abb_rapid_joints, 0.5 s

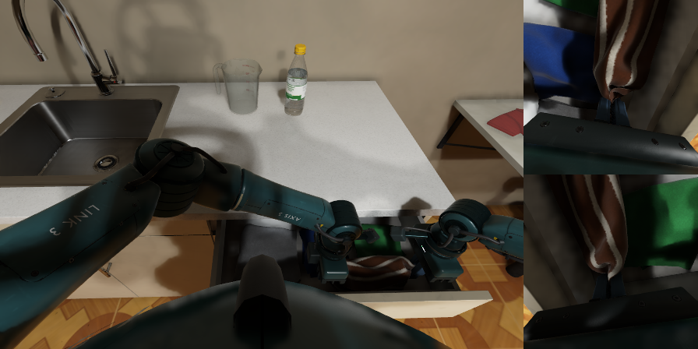R joints 31 70 -64 106 -114 68 -54, 332 -356 811, -7 3 -100, 100 1 -7, 4. L joints 72 -16 -118 69 -95 63 -2, 329 -143 810, -6 -1 -100, -100 1 6, 4. Torso joints 477. Base. Head 0 48. Camera 108 0 1404, 67 0 -74, 0 -100 0
T_ROB_R: MoveAbsJ [30.5,69.6,-64.4,105.8,-113.8,68.0,-54.4], vmax, fine, tool0;
T_ROB_R: g_MoveTo 3.7;
T_ROB_L: MoveAbsJ [72.4,-16.0,-117.5,68.7,-94.7,62.8,-1.5], vmax, fine, tool0;
T_ROB_L: g_MoveTo 4.4;
Set_torso [477.4];
Set_base [0.0,0.0,0.0];
Set_head [0.1,48.0];

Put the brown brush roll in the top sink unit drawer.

T_ROB_R: MoveAbsJ [30.4,69.3,-64.5,105.3,-114.0,67.7,-54.5], vmax, fine, tool0;
T_ROB_R: g_MoveTo 4.6;
T_ROB_L: MoveAbsJ [71.9,-16.1,-117.6,67.9,-94.5,62.7,-2.2], vmax, fine, tool0;
T_ROB_L: g_MoveTo 4.9;
Set_base [0.2,0.1,0.0];
Set_head [0.1,47.9];
